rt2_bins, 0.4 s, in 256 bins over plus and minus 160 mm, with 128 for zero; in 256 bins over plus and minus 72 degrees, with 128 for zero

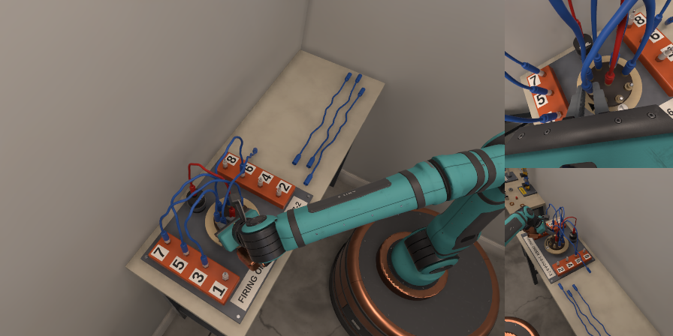R 747 154 127, 50 -40 -77, -63 -78 0, 16. Camera 625 523 1014, 8 -53 -84, -98 -17 2

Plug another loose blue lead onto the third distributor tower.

0 129 128 121 128 128 128 255
